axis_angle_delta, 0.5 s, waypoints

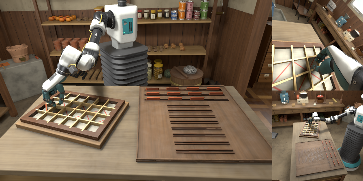R 525 -616 73, 0 0 -100, -1 -100 0, 13, tips 15 32 125, 21 60 125, 4 60 125, -9 38 59, -21 38 55. Base. Camera 1322 -655 531, -76 43 -50, 51 86 -3

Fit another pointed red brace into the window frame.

position: 0.1 0.1 0.0; rotation: -0.68 0.73 0.06 0.1; gripper: 1.3; thumb: 0.0 0.0 0.0; index: 0.0 0.1 0.0; middle: 0.0 0.0 0.0; ring: 0.0 0.0 0.0; little: 0.1 0.0 0.0
base: 0.0 0.0 10.7
